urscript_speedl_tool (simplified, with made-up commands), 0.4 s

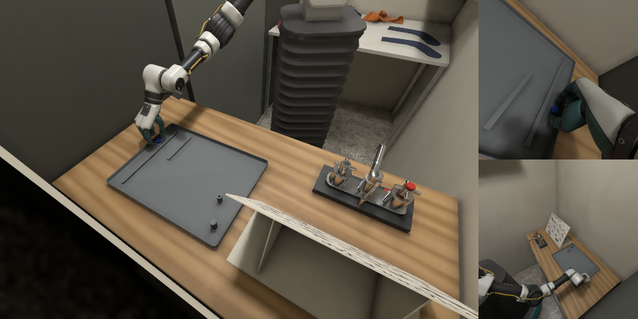R -335 565 592, 0 100 0, -51 0 -86, 19, tips 15 23 124, 15 71 126, 6 43 74, -10 40 66, -22 39 60. Base. Camera 589, -3 76 65, 100 4 0

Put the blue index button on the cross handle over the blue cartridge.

speedl(in_tool([0.002, 0.000, 0.004, 0.00, 0.00, 0.00]), a=5)
rq_move(204)
set_thumb([0.000, 0.000, 0.000])
set_index([0.000, 0.000, 0.000])
set_middle([0.000, 0.000, 0.000])
set_ring([0.000, 0.000, 0.000])
set_little([0.000, 0.000, 0.000])
set_base([0.000, 0.000, 0.000])
